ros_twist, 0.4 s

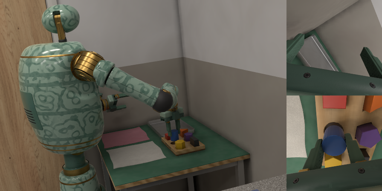R 456 -195 78, 1 0 -100, 100 -8 1, 40. L 450 221 188, 99 -14 -5, -6 -70 71, 110. Base. Camera -538 -1502 656, 53 82 -22, 82 -56 -12

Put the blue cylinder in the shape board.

right_twist: {linear: {x: -0.003, y: 0.000, z: -0.029}, angular: {x: 0.00, y: 0.00, z: 0.00}}
right_gripper: {position: 0.031}
left_twist: {linear: {x: 0.000, y: 0.000, z: 0.000}, angular: {x: 0.00, y: 0.00, z: 0.00}}
left_gripper: {position: 0.110}
cmd_vel: {linear: {x: 0.000, y: 0.000}, angular: {z: 0.000}}
